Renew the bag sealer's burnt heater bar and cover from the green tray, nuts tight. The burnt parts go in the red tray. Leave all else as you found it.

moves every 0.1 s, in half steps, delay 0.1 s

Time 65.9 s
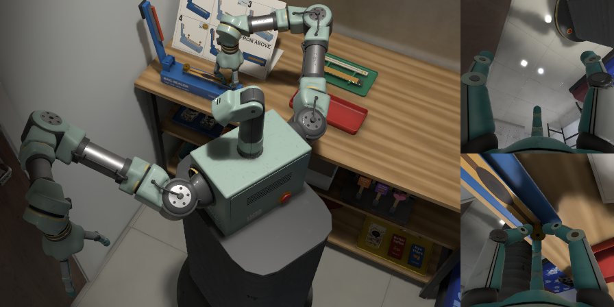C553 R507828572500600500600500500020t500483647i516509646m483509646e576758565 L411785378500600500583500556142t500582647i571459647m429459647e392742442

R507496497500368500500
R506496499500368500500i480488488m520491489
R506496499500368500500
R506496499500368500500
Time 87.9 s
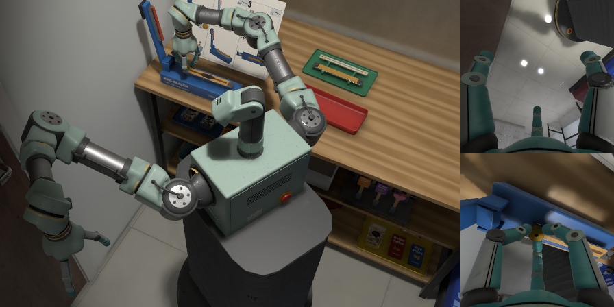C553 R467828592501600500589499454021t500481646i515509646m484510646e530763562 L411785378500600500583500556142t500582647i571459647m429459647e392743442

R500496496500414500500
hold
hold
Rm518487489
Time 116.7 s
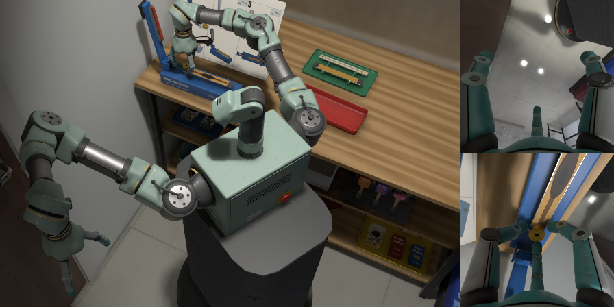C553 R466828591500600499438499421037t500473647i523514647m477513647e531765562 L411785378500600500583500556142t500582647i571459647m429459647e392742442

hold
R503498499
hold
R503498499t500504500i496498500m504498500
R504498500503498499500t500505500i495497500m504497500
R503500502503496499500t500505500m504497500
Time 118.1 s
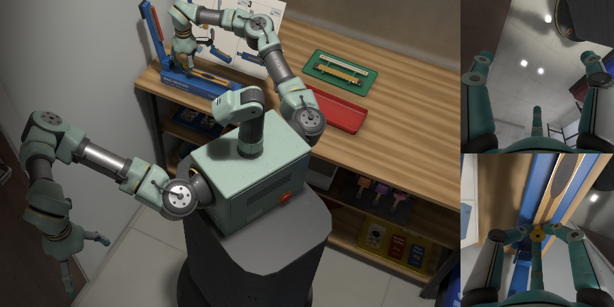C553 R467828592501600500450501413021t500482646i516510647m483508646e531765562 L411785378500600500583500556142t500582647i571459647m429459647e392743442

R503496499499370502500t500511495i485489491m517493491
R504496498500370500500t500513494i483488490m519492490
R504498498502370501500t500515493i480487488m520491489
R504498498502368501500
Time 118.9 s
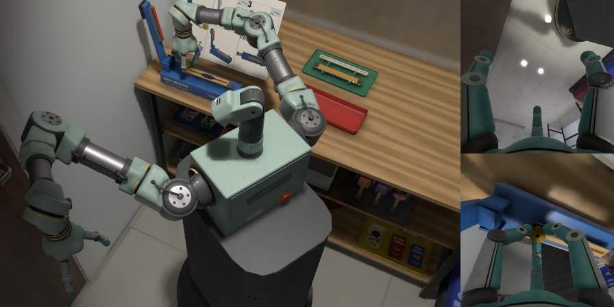C553 R466828592500600500589500454021t500482646i516510646m483508646e531762562 L411785378500600500583500556142t500582647i571459647m429459647e392742442

R504494500500414500500
R504494500500456500500
R504492500
Rt500512494i484489490m518494491
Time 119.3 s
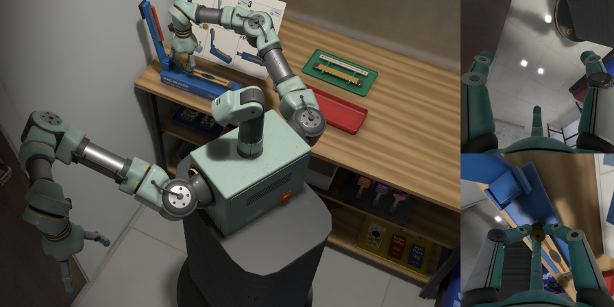C553 R466828592500600500600500510021t500482646i516510646m483508646e530761561 L411785378500600500583500556142t500582647i571459647m429459647e392742442

R504494500t500514493i482488489m520493489
Rt500515493i481487488m521493489
hold
hold
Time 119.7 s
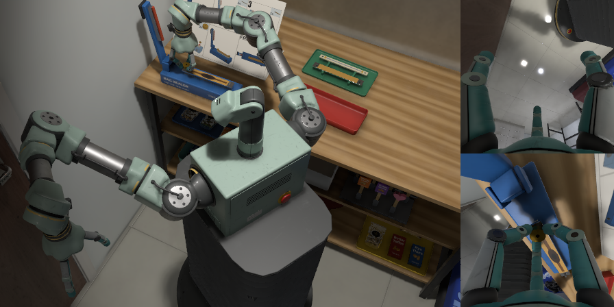C553 R466827592500600500599500511021t500482646i516509646m484508646e530761561 L411785378500600500583500556142t500582647i571459647m429459647e392742442

R504490500
R504484500
R504470500
R503460499
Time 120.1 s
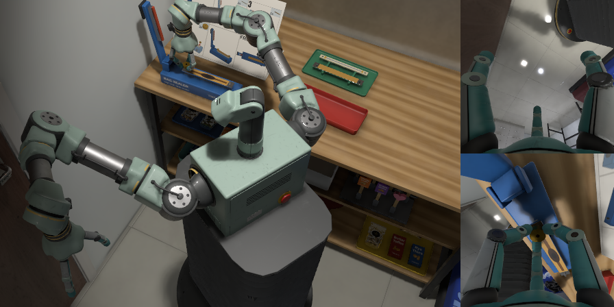C553 R466826592500600500599500511021t500482646i516509646m484509646e530761561 L411785378500600500583500556142t500582647i571459647m429459647e392742442

R502450497t500510495i486491492m514495493
R502448497
R504454498i485491492
R503464499
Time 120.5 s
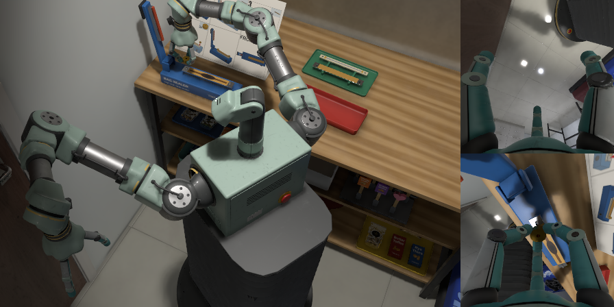C553 R467819592500600500599500510021t500482646i517509647m485510646e530756560 L411785378500600500583500556142t500582647i571459647m429459647e392742442

R503480499
R503490499
hold
hold
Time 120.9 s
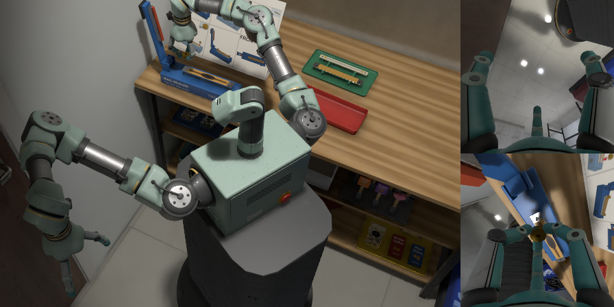C553 R466815592500600500599500510021t500482646i518509647m485510646e530754559 L411785378500600500583500556142t500582647i571459647m429459647e392742442

R509494505500516500500t500509496i484492492
R515494514500536500500
R529504532500566500500
R542520547500588500500
R554534561500610500500
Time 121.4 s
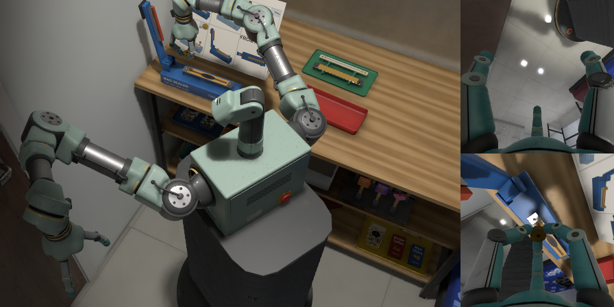C553 R468814594500600500600500491021t500482646i517509647m485510646e530754559 L411785378500600500583500556142t500582647i571459647m429459647e392742442

R560542566500622500500t500511495i481491490m515492492
R562554560500630500500t500513494i479490489m517491491
R559568549501632498500t500514493i478488487m519490489
R546584533501632498500
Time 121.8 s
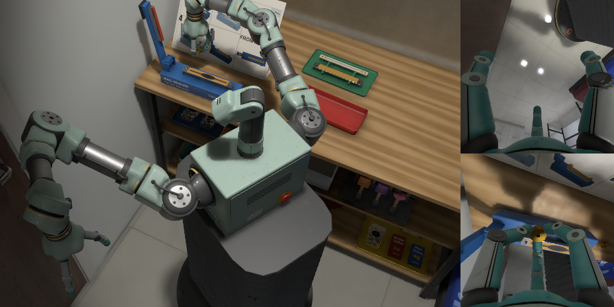C553 R478822606500600499569500428021t500482646i517510647m484509646e534761563 L411785378500600500583500556142t500582647i571459647m429459647e392742442

R532592520503630499500
R516590508502620501500m519491489
R510578504502604501500
R504558500500578500500
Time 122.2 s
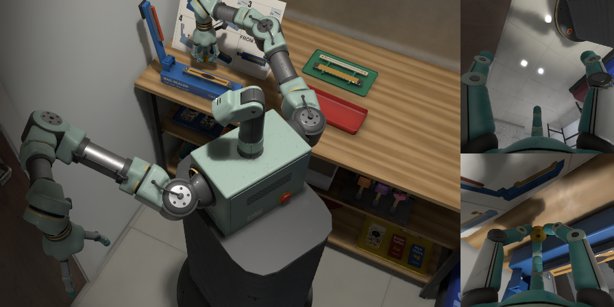C553 R484838611500600500497500400021t500483646i517510646m484509646e538770565 L411785378500600500583500556142t500582647i571459647m429459647e392743442

R504540498500554500500
R502524497500530500500
R504516498t500509496i484491491m514495493
R503508499
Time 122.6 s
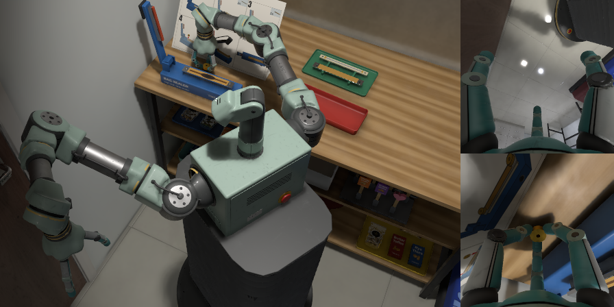C553 R484847611500600500459500409020t500483646i517510646m484509646e538776566 L411785378500600500583500556142t500582647i571459647m429459647e392742442

R503506499
hold
hold
hold
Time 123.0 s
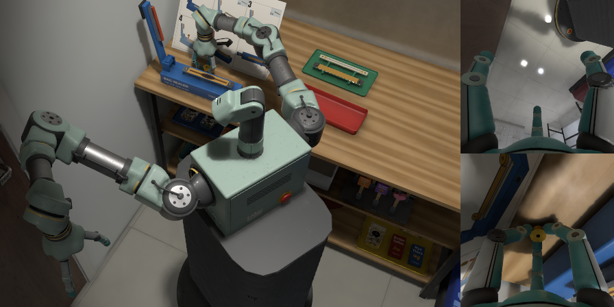C553 R484849611500600500457500410021t500482646i517510646m484509646e537778566 L411785378500600500583500556142t500582647i571459647m429459647e392742442

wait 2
R502496497500502500500t500505498i491496496m507497497
R502496497500504500500t500501500i499500500m501500500
Rt500498500i501501500m499501500
R504496498t500497500i502501500m498501500
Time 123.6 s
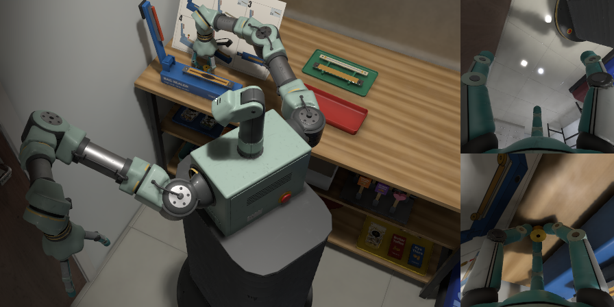C553 R484849611500600500456500410023t500482646i518511647m483510647e537778566 L411785378500600500583500556142t500582647i571459647m429459647e392743442

R504490498t500496499i503501499m497502499
R504484498t500492500i507504500m493504500
R503472499t500484500i513507500m487508500
R504464498t500479501i518510500m481511501
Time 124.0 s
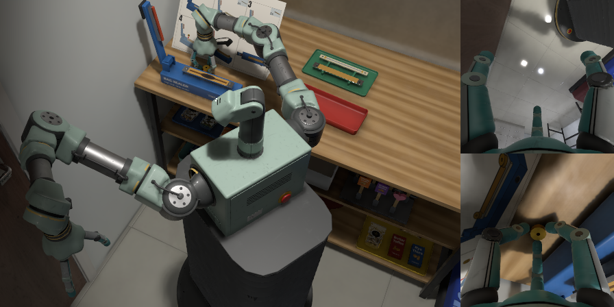C553 R484847611500600500456500410035t500475646i523513647m478513646e538777566 L411785378500600500583500556142t500582647i571459647m429459647e392743442

R505456496
R506454490t500491500m491505500
R512446472
R518438455
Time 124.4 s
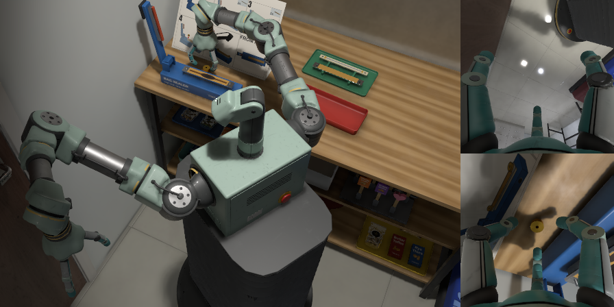C553 R485840610500600500456500410072t500456647i538522647m462522647e539773566 L411785378500600500583500556142t500582647i571459647m429459647e392743442

R522430434
R520428418
R511432406
R503442401
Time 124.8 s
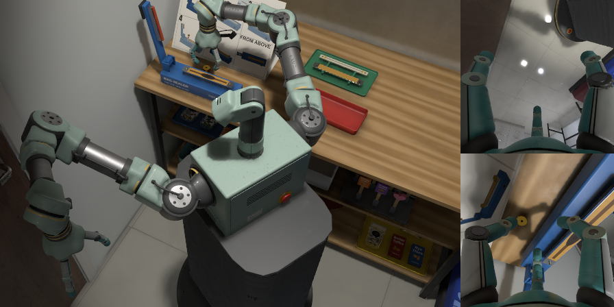C553 R488828598500600501456501410073t500455646i539522647m461522647e549763567 L411785378500600500583500556142t500582647i571459647m429459647e392743442

R496462408
R494482423
R494500452
R497510475
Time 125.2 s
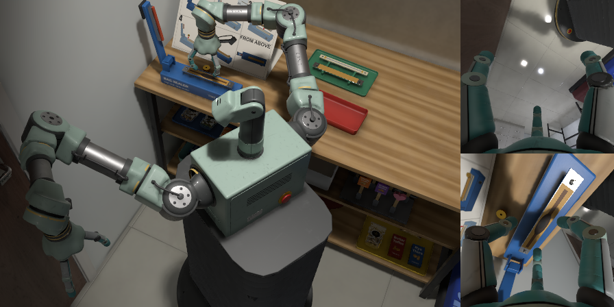C553 R487822583500600501456501410073t500455646i539522647m461522647e555758566 L411785378500600500583500556142t500582647i571459647m429459647e392743442

R501510491
hold
hold
hold
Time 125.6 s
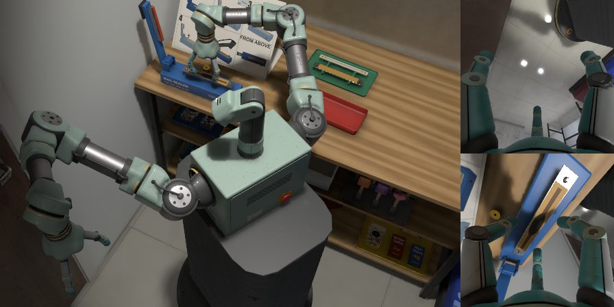C553 R487824581501600500456500410073t500455646i539522647m461522647e555758566 L411785378500600500583500556142t500582647i571459647m429459647e392743442

R501510498
R501522498
R501534498
R503532499
R503526499
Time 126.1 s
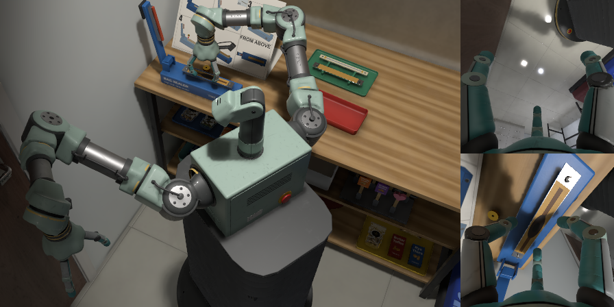C553 R486827581501600500456500410073t500455646i539522647m461522647e555760567 L411785378500600500583500556142t500582647i571459647m429459647e392743442

R503516499
R503508499
hold
hold
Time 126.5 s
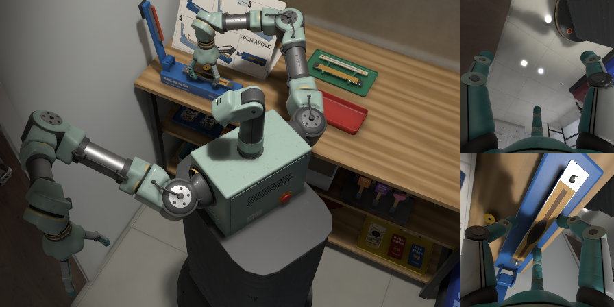C553 R486831581501600500456500410073t500455646i539522647m461522647e555763567 L411785378500600500583500556142t500582647i571459647m429459647e392743442

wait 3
R501498498
hold
hold
Rt500505501i495497500m505497500
Rt500503502
Rt500504502i495497500m505497500
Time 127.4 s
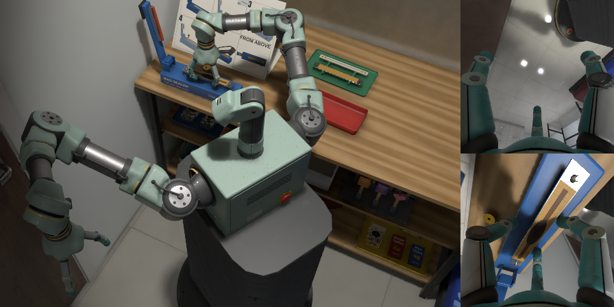C553 R486831581500600500456500410069t500458647i537521647m463521647e555763567 L411785378500600500583500556142t500582647i571459647m429459647e392743442

Rt500505501i495497500m505497500
Rt500507500
Rt500508500
Rt500508500
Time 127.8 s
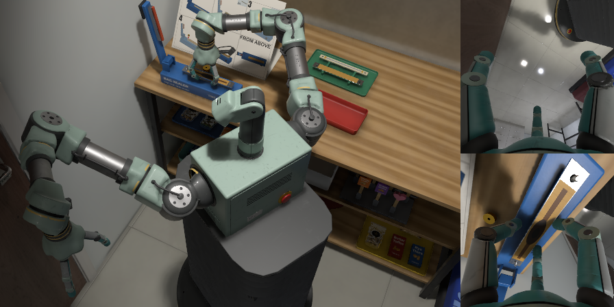C553 R486832581501600500456500410056t500464648i532518647m469518647e555763567 L411785378500600500583500556142t500582647i571459647m429459647e392743442

Rt500507500
Rt500508499
Rt500508499
Rt500508499
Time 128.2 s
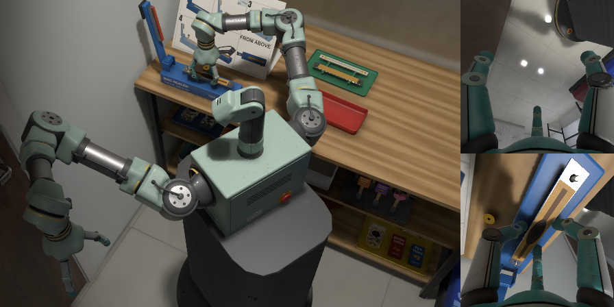C553 R486831581501600500456500410049t500474648i531518647m469518647e555763567 L411785378500600500583500556142t500582647i571459647m429459647e392743442

Rt500507499
Rt500509498
Rt500511496
Rt500512494m499497499
R501494498i500496499m499495499
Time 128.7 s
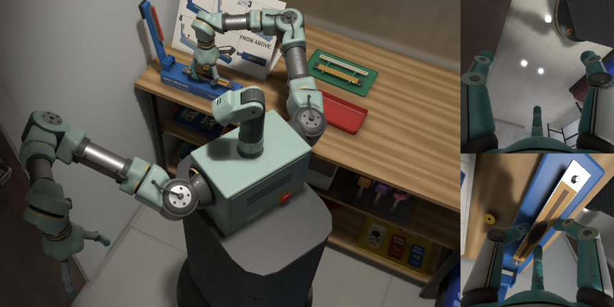C553 R486831581501600500456500410047t500479648i531519647m469520647e555763567 L411785378500600500583500556142t500582647i571459647m429459647e392743442

R499490497t500512495i500494499m499494499
R499486497t500511495i499493499m501493499
R500482496
R502478497
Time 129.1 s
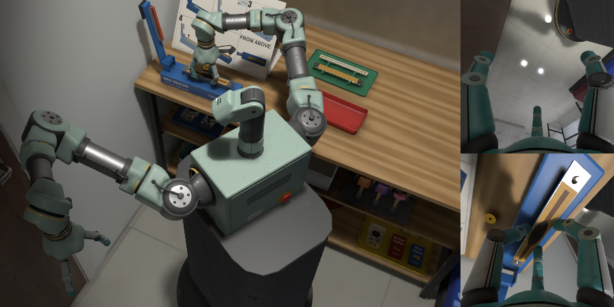C553 R486831581500600500456500410046t500480647i531519647m469520646e555763567 L411785378500600500583500556142t500582647i571459647m429459647e392743442

R502474497
R501470498
R502466497
R512466496
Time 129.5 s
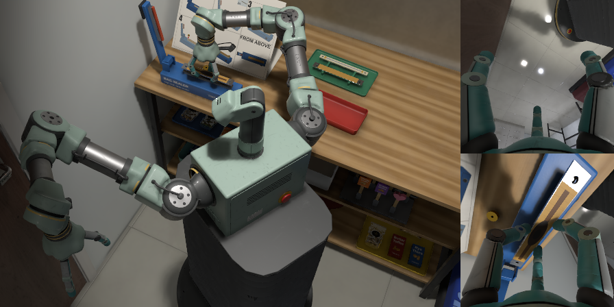C553 R486827581500600500456500410046t500480647i531519647m469519646e555760567 L411785378500600500583500556142t500582647i571459647m429459647e392743442

R529468492
R556474485500502500500
R583484476
R607496468501504498500
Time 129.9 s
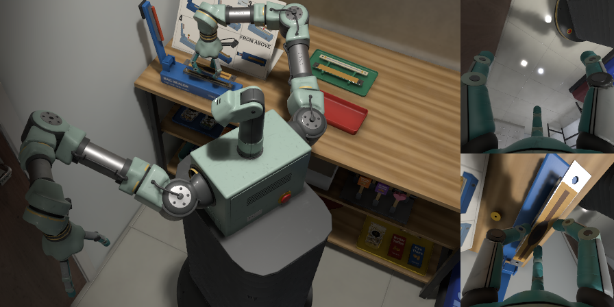C553 R490822580500600500456500410046t500480646i531519647m469519646e559757566 L411785378500600500583500556142t500582647i571459647m429459647e392743442

R621506464
R628510464
R630512465501502498500
R632510466
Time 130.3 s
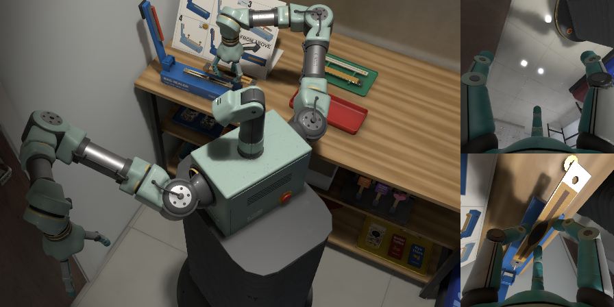C553 R510822574501600501454501411046t500480646i531519647m469519646e579758564 L411785378500600500583500556142t500582647i571459647m429459647e392743442

R632508469499504497500
R632506473499504497500
R631506475
R631504475502502497500
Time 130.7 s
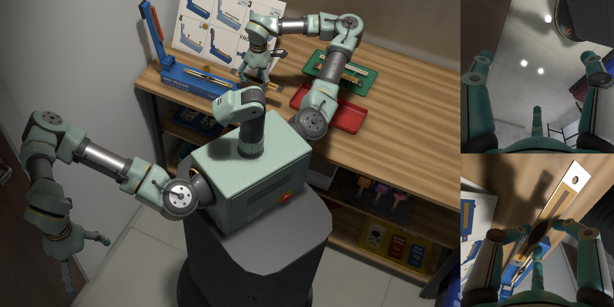C553 R534824569502600501452502412046t500480646i531519647m469519646e602762557 L411785378500600500583500556142t500582647i571459647m429459647e392743442

R632504476
R632506473500502496500
R632508473500502496500
R629512470500504496500
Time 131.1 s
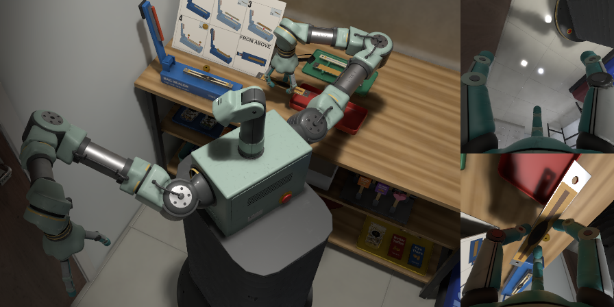C553 R557826565503600502452503413046t500480646i531519647m469519646e623771544 L411785378500600500583500556142t500582647i571459647m429459647e392743442

R629516467
R626520463
R620524462502502497500
R604530465e549540398
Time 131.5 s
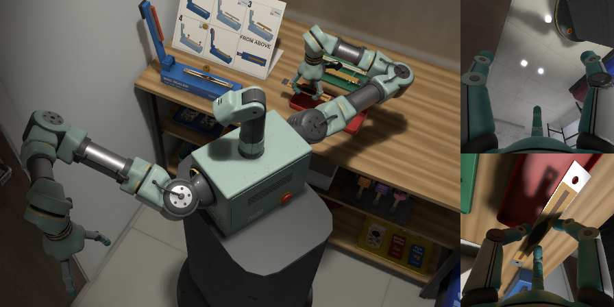C553 R580829559504600502450504413046t500480646i531519647m469519646e639786526 L411785378500600500583500556142t500582647i571459647m429459647e392743442

R582532473500502496500e538516415
R553528483
R527522491
hold
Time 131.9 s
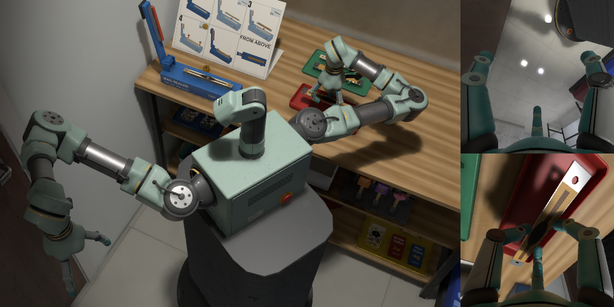C553 R596835554505600503449505414046t500480646i531519647m469519646e646792510 L411785378500600500583500556142t500582647i571459647m429459647e392743443

R501504498
hold
R501498498
hold
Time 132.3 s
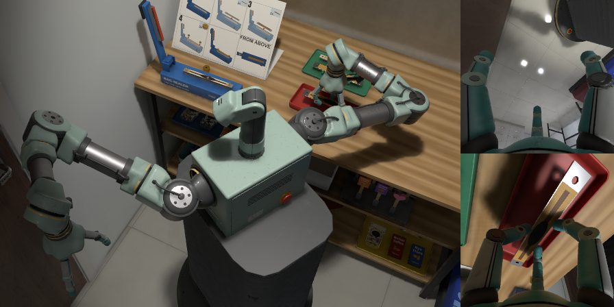C553 R597837554506600503449505414046t500480646i531519647m469519646e647793509 L411785378500600500583500556142t500582647i571459647m429459647e392743443

R501498498
R500506500502500497500
R499518502
R498532503503500495500
R499538502502500497500
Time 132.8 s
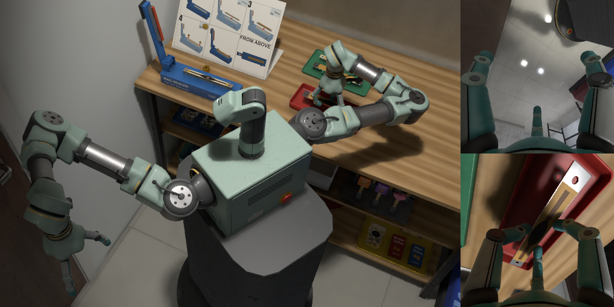C553 R597839554507600503449507414046t500480646i531519647m469519646e646793509 L411785378500600500583500556142t500582647i571459647m429459647e392743443

R500538500
R501532498
R501522498
R501512498
